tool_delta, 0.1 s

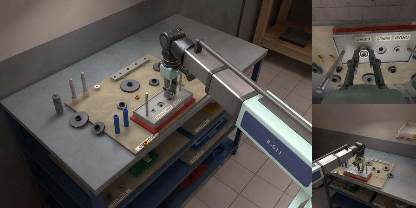R 63 746 916, 0 100 0, -66 0 -75, 26. Base. Camera 826, 1 66 75, 100 -1 0

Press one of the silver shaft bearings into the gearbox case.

R500500508500500500491 B500500500
